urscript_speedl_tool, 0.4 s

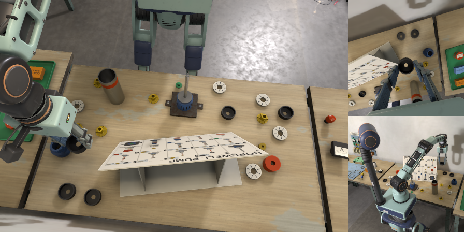R -240 542 169, 0 100 0, -99 0 10, 50. Base. Camera 784, 1 92 40, 100 -1 0

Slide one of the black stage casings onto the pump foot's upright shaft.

speedl(in_tool([-0.160, -0.172, -0.034, 0.00, 0.00, 0.00]), a=5)
rq_move(170)
set_base([0.000, 0.000, 0.000])
